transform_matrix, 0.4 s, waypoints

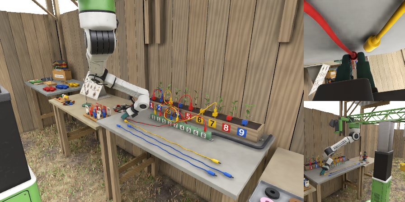R 647 304 26, -17 77 -61, -98 -21 0, 12. Base. Camera -93 -712 538, 68 67 -30, 70 -72 -2
matrix: 0.129 -0.978 -0.166 0.647 -0.599 -0.210 0.772 0.304 -0.790 0.000 -0.613 0.026; gripper: 0.012
base: 0.000 0.000 0.000

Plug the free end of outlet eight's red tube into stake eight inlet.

matrix: 0.270 -0.962 -0.030 0.690 -0.690 -0.215 0.691 0.302 -0.671 -0.166 -0.722 0.170; gripper: 0.000
